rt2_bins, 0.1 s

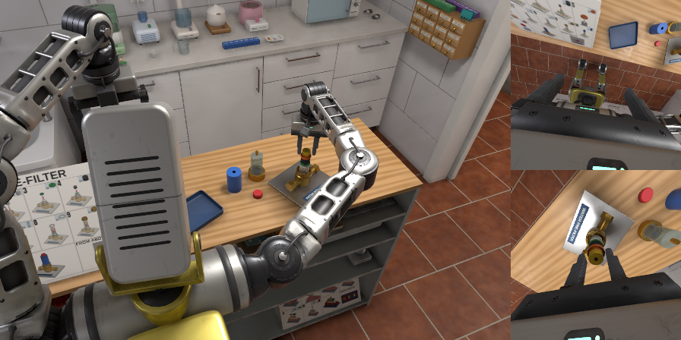R 474 -509 152, 0 0 -100, 43 90 0, 36. L 341 13 464, 0 0 -100, 0 -100 0, 110. Base. Camera -332 -29 931, 68 -26 -68, -35 -94 1

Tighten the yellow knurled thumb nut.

0 128 128 128 128 129 131 172 128 128 128 128 128 128 0 128 128 128
